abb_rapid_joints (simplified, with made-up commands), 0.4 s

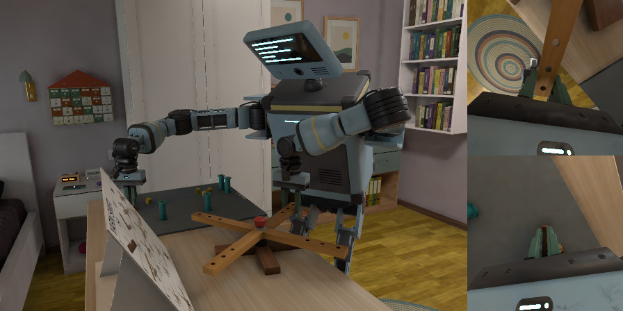R joints 111 63 -98 70 -89 80 -22, 537 -528 44, -1 -1 -100, 49 -87 1, 9. L joints 129 13 -114 121 -87 66 104, 342 23 60, 0 0 -100, 0 -100 0, 31. Torso joints 427. Base. Camera 1341 469 482, -81 -54 -22, -55 84 -3
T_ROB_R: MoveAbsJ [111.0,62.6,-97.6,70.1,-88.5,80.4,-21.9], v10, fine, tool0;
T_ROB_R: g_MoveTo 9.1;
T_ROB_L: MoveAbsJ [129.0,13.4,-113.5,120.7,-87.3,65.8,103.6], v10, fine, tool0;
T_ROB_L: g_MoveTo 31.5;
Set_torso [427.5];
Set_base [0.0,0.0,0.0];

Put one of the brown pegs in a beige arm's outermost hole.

T_ROB_R: MoveAbsJ [112.8,63.1,-97.0,71.9,-88.7,82.7,-20.7], v30, fine, tool0;
T_ROB_R: g_MoveTo 0.0;
T_ROB_L: MoveAbsJ [129.2,16.0,-114.1,122.6,-88.0,65.8,98.6], v30, fine, tool0;
T_ROB_L: g_MoveTo 22.7;
Set_base [0.1,0.1,0.0];
